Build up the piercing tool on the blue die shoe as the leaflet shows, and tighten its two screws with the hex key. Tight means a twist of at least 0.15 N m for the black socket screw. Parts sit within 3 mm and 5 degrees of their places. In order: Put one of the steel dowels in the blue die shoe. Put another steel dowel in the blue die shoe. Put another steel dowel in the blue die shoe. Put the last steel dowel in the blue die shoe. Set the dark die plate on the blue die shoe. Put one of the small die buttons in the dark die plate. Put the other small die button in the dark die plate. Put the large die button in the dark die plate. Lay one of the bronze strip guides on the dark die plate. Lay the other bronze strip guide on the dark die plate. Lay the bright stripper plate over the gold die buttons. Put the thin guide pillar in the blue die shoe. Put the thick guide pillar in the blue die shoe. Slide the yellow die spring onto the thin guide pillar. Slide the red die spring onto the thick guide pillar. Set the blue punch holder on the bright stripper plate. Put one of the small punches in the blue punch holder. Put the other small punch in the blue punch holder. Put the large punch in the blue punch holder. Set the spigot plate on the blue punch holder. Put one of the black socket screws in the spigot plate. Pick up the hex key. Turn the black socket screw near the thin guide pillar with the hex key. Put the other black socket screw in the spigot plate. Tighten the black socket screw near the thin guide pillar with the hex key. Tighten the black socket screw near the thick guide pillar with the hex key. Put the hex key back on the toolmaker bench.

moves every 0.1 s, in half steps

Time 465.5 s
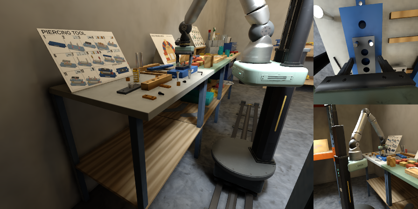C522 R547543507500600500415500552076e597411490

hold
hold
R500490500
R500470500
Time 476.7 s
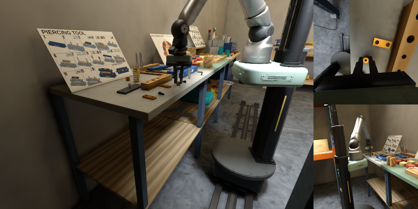C522 R530550434500600500407500538016e586424458

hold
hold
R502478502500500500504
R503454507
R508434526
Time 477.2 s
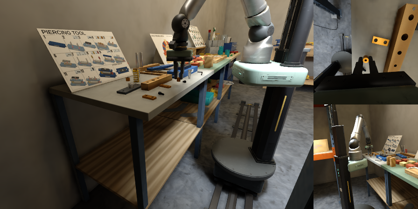C522 R530543436500600500407500538017e588421459

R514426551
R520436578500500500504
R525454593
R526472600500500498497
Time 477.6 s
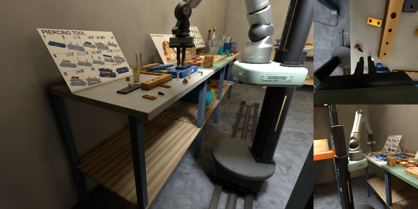C522 R535530454499600500407499538011e599411470

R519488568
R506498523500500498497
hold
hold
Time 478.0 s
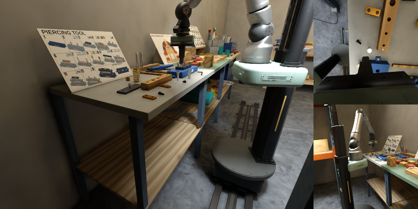C522 R536529459500600500407500538000e601409474

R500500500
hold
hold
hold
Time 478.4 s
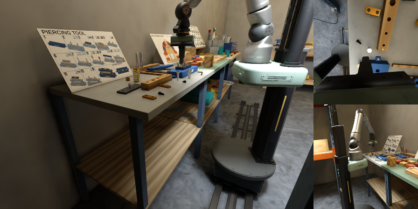C522 R536529460500600500407500538000e601410474

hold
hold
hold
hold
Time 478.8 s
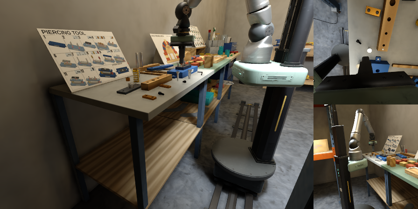C522 R536529459500600500407500538000e601410474

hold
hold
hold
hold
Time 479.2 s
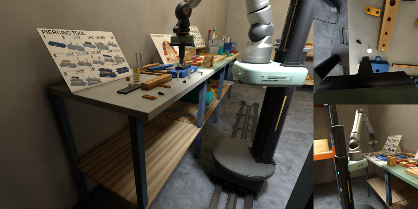C522 R536529459500600500407500538000e601410474

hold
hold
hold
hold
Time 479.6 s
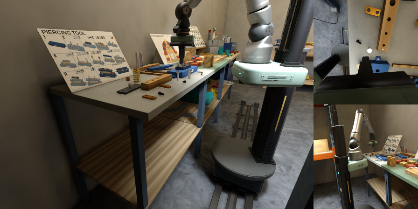C522 R536529459500600500407500538000e601410474

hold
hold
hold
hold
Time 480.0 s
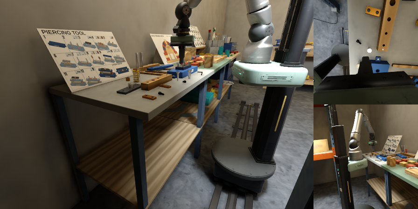C522 R536529459500600500407500538000e601410474

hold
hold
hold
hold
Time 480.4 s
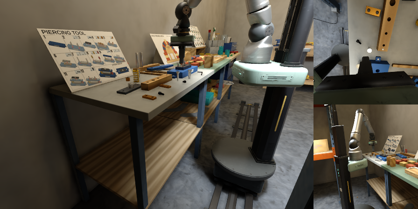C522 R536529459500600500407500538000e601410474

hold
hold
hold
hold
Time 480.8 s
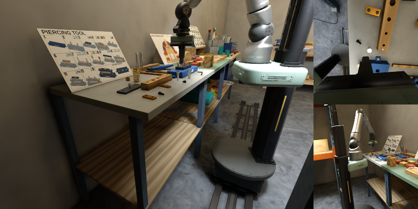C522 R536529459500600500407500538000e601410474

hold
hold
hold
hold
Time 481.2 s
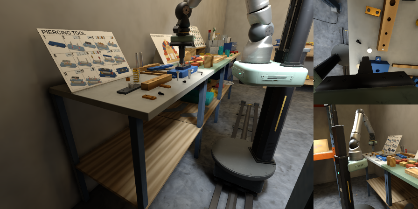C522 R536529459500600500407500538000e601410474

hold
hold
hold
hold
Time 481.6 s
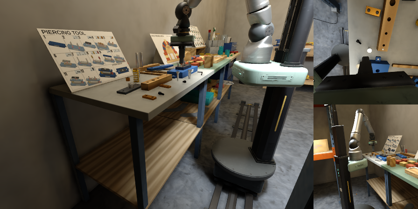C522 R536529459500600500407500538000e601410474

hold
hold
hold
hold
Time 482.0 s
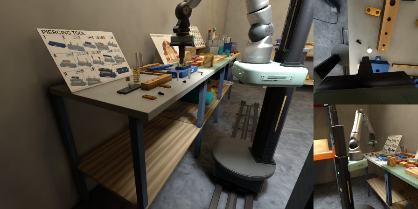C522 R536529459500600500407500538000e601410474

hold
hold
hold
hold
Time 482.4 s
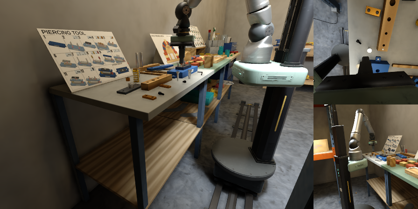C522 R536529459500600500407500538000e601410474

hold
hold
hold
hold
